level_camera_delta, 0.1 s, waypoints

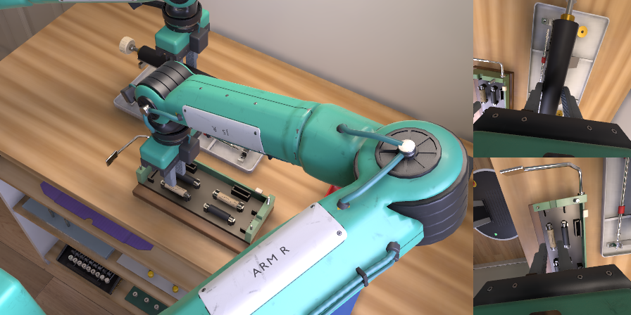R -75 723 483, 0 100 -1, 50 1 86, 19. L -68 679 698, 0 100 -1, 50 1 86, 35. Base. Camera 812, 4 81 59, 100 -5 0

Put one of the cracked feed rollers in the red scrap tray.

R500508500501499501500 L500498499500500500465 B499500500
